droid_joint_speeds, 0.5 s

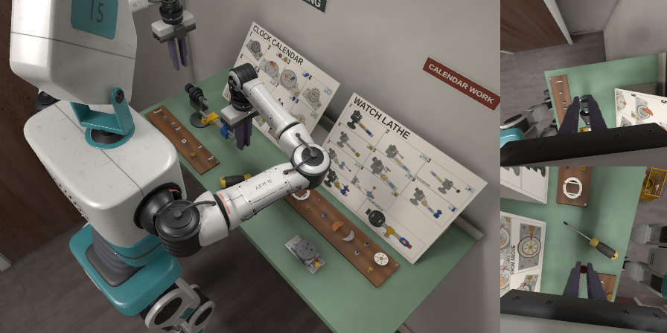R joints 90 19 -82 97 -89 97 -6, 430 -36 115, 0 0 -100, -99 10 0, 14. L joints 99 54 -81 91 -84 107 -58, 482 318 198, 0 0 -100, 99 -11 0, 20. Torso joints 388. Base. Camera -119 -585 1003, 44 42 -79, 70 -72 1

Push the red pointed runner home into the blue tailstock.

[0.03, -0.01, 0.02, -0.10, 0.02, 0.03, -0.09, 1.00, 0.00, 0.00, 0.00, 0.00, 0.00, 0.00, 0.00, 0.85, 0.000, 0.000, 0.000, 0.000]
